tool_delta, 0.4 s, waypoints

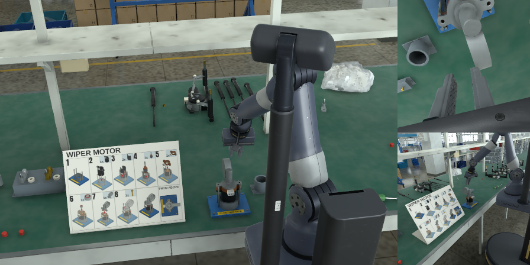R 114 982 1437, -7 95 32, -99 -4 -10, 22. Base. Camera 1200, -1 53 85, 100 2 0

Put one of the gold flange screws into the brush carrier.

R418375564502501514499 B500500500
